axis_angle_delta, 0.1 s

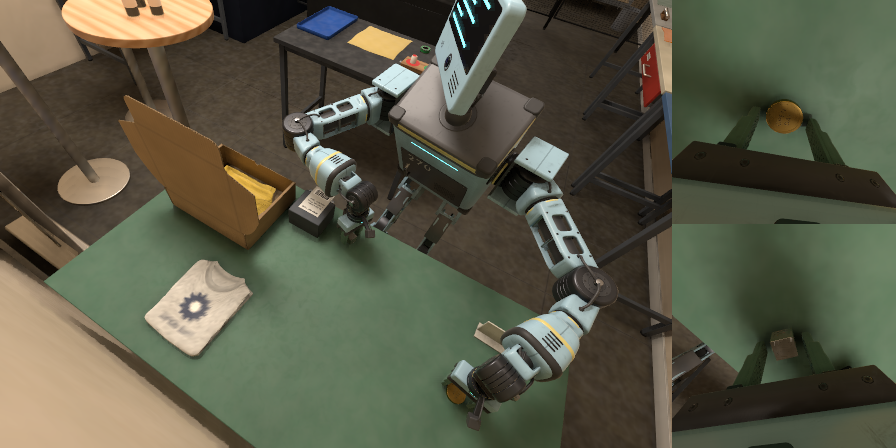R 429 -72 19, 1 0 -100, 98 -18 1, 50. L 597 439 19, -1 0 -100, -1 -100 0, 65. Base. Camera 961 213 900, -49 -33 -81, -66 74 10

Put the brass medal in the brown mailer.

right position: 0.0 0.0 0.0
left position: 0.0 0.0 -0.3
base: 0.0 0.0 0.0
